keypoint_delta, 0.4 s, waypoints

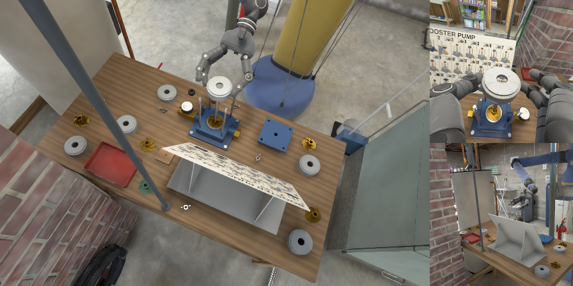R 53 623 481, -38 42 -82, -92 -9 38, 81, tips 0 -48 176, 15 66 178, -15 46 179. Base. Camera 900, 5 91 42, 100 -6 0

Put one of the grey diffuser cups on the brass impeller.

R500638499489499506515502493t500517498i500500500m500478496 B500500500
